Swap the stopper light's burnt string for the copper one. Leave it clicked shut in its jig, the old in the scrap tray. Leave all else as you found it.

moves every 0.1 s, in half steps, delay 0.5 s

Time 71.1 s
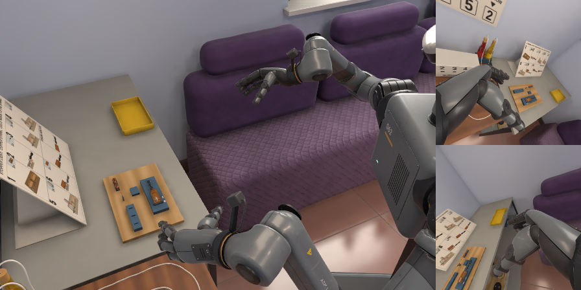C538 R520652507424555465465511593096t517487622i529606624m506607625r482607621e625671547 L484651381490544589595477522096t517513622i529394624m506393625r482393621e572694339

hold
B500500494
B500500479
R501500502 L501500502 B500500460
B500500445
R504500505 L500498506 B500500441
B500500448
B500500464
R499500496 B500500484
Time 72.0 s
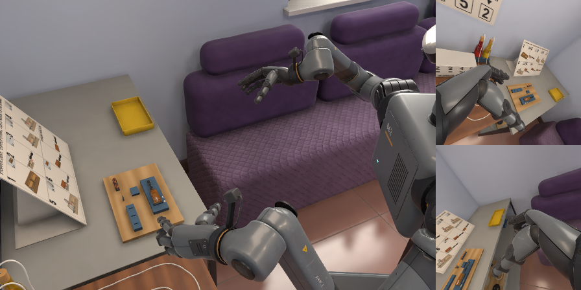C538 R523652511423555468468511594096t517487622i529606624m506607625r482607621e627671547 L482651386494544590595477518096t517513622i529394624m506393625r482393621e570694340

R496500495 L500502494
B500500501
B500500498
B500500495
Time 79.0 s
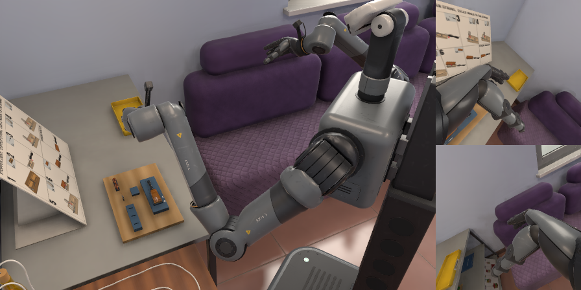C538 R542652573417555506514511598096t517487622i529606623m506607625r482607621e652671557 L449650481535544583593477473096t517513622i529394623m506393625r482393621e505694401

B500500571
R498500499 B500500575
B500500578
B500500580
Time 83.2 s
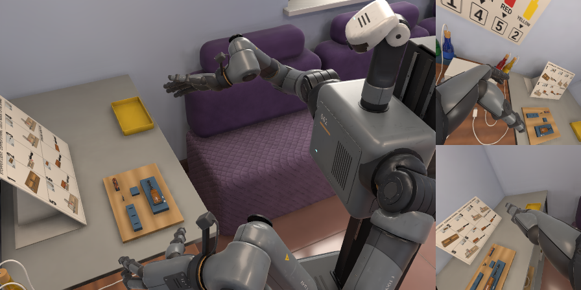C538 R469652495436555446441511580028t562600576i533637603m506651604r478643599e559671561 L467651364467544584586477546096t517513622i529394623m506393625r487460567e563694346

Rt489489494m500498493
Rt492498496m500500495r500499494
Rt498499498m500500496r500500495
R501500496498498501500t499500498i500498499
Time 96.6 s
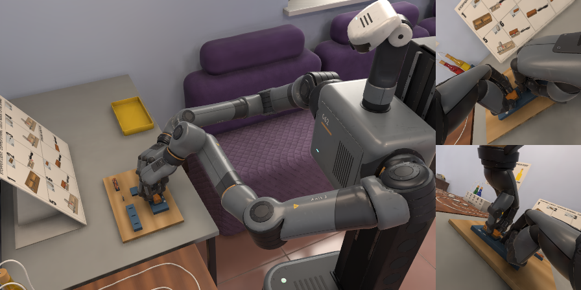C538 R444708465482577439449440439000t524544581i524549624m506544575r487540567e543685547 L449705456495600498592506539014t516469623i525439624m506438624r487460563e523663389

Ri499486493 L494494500
Ri499486494 L496492499
Ri499485493 L496490499t504470488r500499498
L496488499
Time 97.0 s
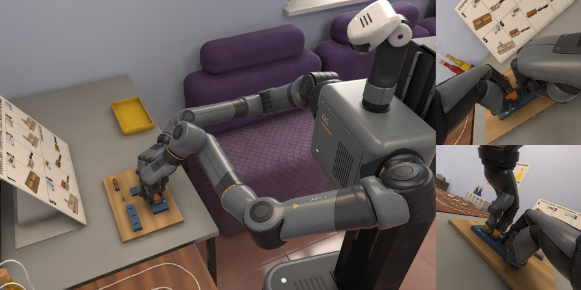C538 R444708465482577439448440439000t524544581i524548624m506544575r487540567e543685547 L449705455495600498592506539014t516469623i525439624m506438624r487460559e523663389

Ri499484493
L498494501
L496502501
L494500502
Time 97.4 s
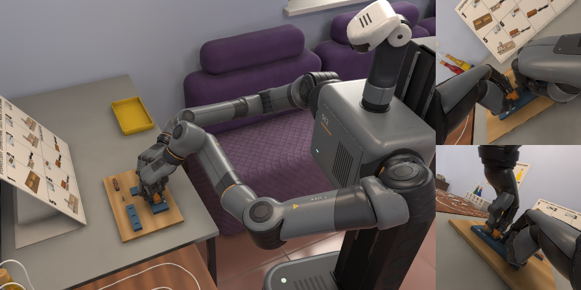C538 R444708465482577439448440439000t524544581i524549624m506544575r487540567e543685547 L449705455495600498592505539014t516469623i525439624m506438624r487459558e523663388

L496498501
Ri499486494 L496496501
R502534501 L496494499
R502524501 L494492500e497488497
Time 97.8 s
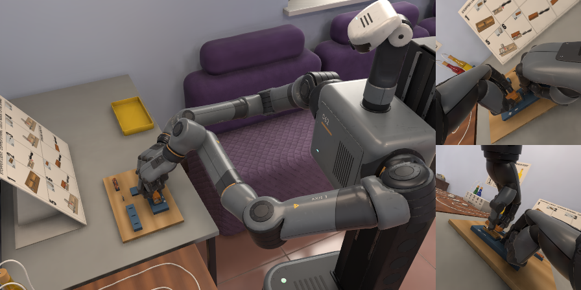C538 R443708465482577439448440439000t524543581i523547624m506544575r487540567e543685547 L449702455494600498592506539014t516469623i525439624m506438624r486458556e523662388

R501514502i499487494 L496492501
R501502502 L498492501
R501488504 L498492501
R500478508i499488494 L498492501
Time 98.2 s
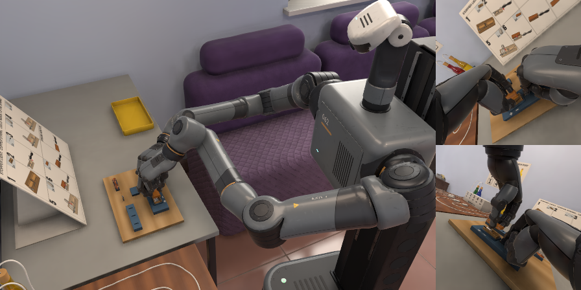C538 R444708465482577439448440439000t524543581i523547624m506544575r487540567e543685547 L449700455495600498592506539014t516469623i525439624m506438624r486458556e523662388

R500474508i500494497e497482511
R499484504i500502501 L502498499
R501494502i500503502
R500500500i500504502
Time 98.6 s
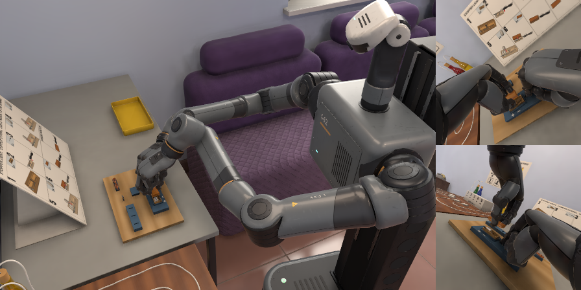C538 R444707465483578440448441438000t523542581i523544623m506544575r487540567e542684548 L448699455495600498592506539014t516469623i525439624m506438624r486458556e522660388

Ri500503501
hold
hold
Ri500501500 L502500499
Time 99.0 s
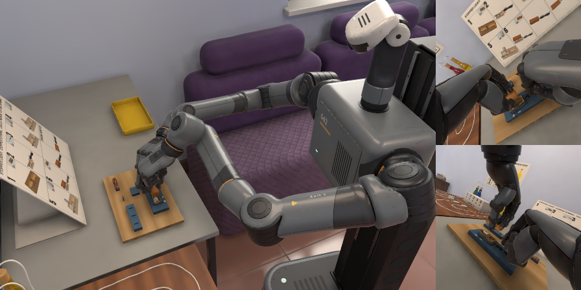C538 R443703466483579441448442438000t523543581i523543622m506544575r487540567e542681550 L448698456495600498592506539014t516469623i525439624m506438624r486458556e522660388

L504498499
L504498499
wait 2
R499498504504504499500 L493502492
R498496507507508496500 L485502479
R495496512510514491500 L473504458499502498500
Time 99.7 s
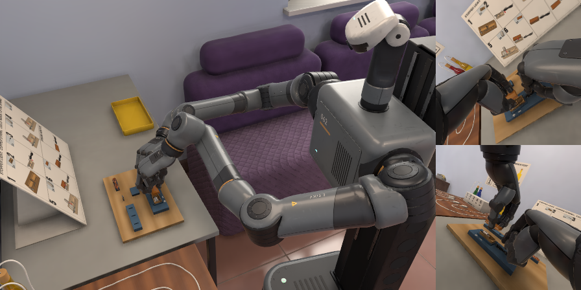C538 R443703466483579440448442438000t524543581i523547624m506544575r487540567e542681550 L449697455495600498592506539014t516469623i525439624m506438624r486458556e522660388

R493494517515520487500 L464508442498502499500
R492492521519524486500 L459514435498500499500
R490490522519526486500 L461520441
R490490522519526486500 L467524452
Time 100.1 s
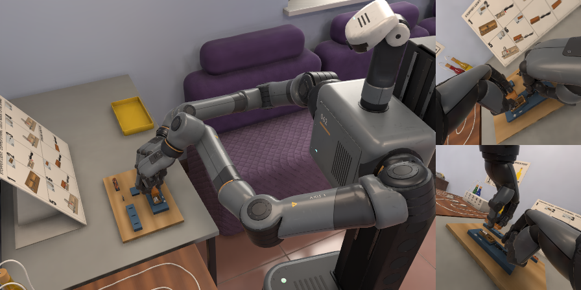C538 R443703467483580442446443438000t524543581i523547624m506544575r487540567e542680550 L448698454495600498592506539014t516469623i525439624m506438624r486458556e522660387

R490492522519526486500 L475528466
R490492524519526486500 L488526481
R489492524519526486500 L496520493
R489490524519526486500 L500514500
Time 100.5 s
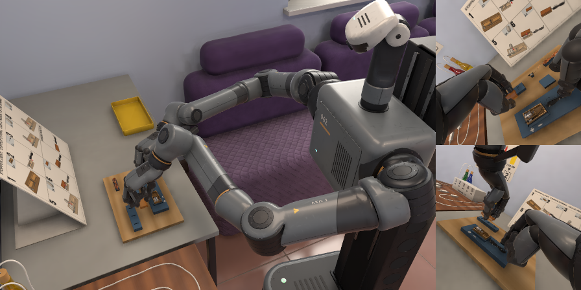C538 R441701472483588456430458442000t524543581i523547624m506544575r487540567e541669556 L439700441496600496592505538014t516469623i525439624m506438624r486458556e522660381

R488492522519526486500 L501508502e498496501
R488492522521526485500
R488492522520526483500 L500500500
R488490522519526486500
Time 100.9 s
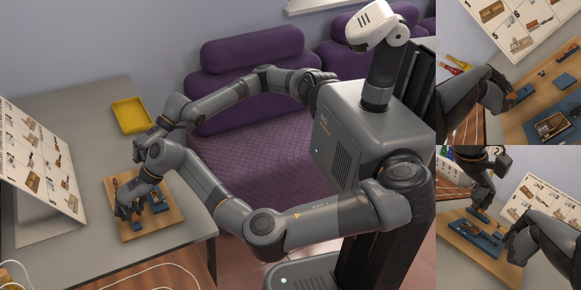C538 R439700478486595472417473452000t524543581i523547624m506544575r487540567e539666556 L436706436496600496592505538014t516469623i525439624m506438624r486458556e523662379

R489492520517524487500
R492494515514518490500
R495496510508510493500
R499498504506504498500
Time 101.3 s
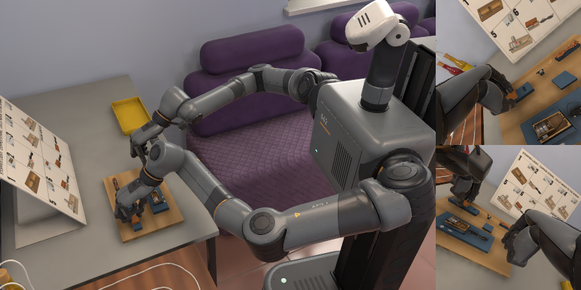C538 R437698483492599486407487464000t524543581i523547624m506544575r487540567e535665554 L436707436496600496592505538014t516469623i525439624m506438624r486458556e523661379

R501498502502502499500
hold
Lt505470487m500514494r500499500
Ri500502501
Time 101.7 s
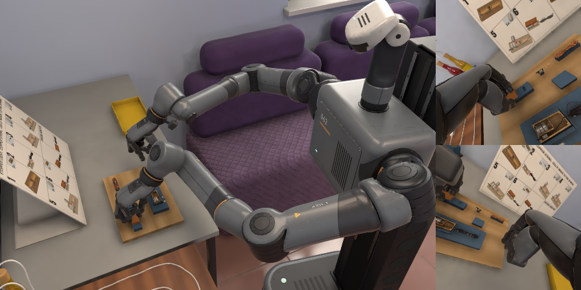C538 R435697487500600498402499478000t524543581i523547624m506544575r487540567e529663551 L436707436496600496592505538014t516469623i525439624m506438624r486458556e523662379

Rt500501507i501510503
Rt498493528i503528505
Rt495468541i504540503
Rt494450533i504547498
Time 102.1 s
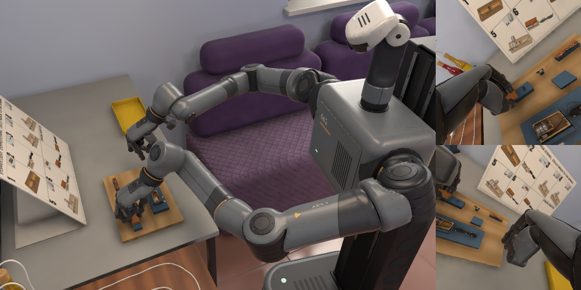C538 R435697487500600499402500480000t524543581i523547624m506544575r487540567e528663551 L436707436496600496592505538014t516469623i525439624m506438624r486458556e523662379

Rt496452514i504536495
Rt498472501
Rt499488498
hold
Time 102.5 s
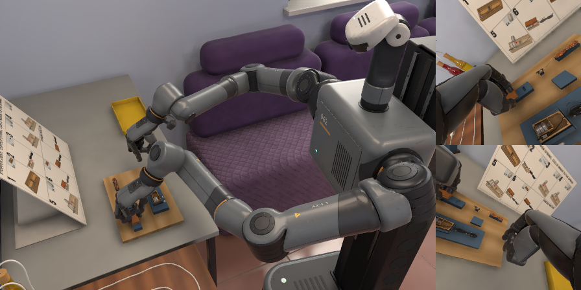C538 R435697487500600499402500480004t522536608i525570629m506544575r487540567e528663551 L436707436496600496592505538014t516468623i525439624m506438624r486457556e523662379

Rt500504501i500499500 Lt505473489i499514495m500513494
Rt500510502i499494501 Lt502488496i499506498m500506498
Rt500510501i499489500 Lt499500500i500499500m500499500
Rt500511499i499491499 Lt499501500
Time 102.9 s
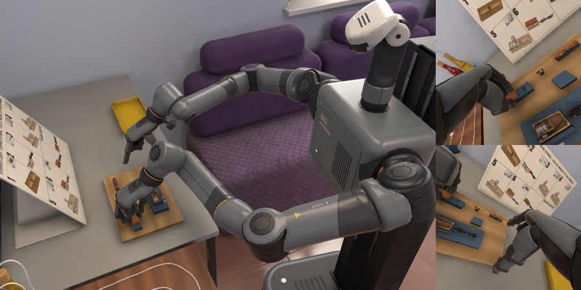C538 R435697487500600499402500480067t517490623i529603625m506544575r487540567e528663551 L436707436496600496592505538014t516468623i525439624m506438624r486457556e523662379

Rt500510494 Lt500501500i500499500m500498500
Rt500511488i500494492 Lt500501500i500498500m500498500
Rt500512486i499489486 Lt500503500i500496500m500496500
Rt500511489i499489485 Lt500506500i501494500m500495500r500502504
Rt500511494i499490491 Lt501505500r500503506
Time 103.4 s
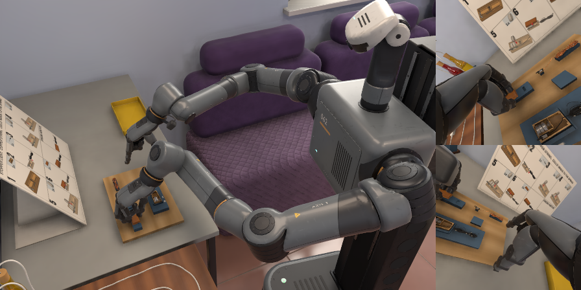C538 R435697487500600499402500480054t517498624i528593627m506544575r487540567e528663551 L436707436496600496592505538017t516470623i525437625m506437625r486457556e523662379

Rt500509498i499490497 Lt501502500r500502507
Rt500510499i499489499 Lr500501506
Rt500501500i500498499r500500499 Lr500500504
Rt500496500i500501500 Lr500500503
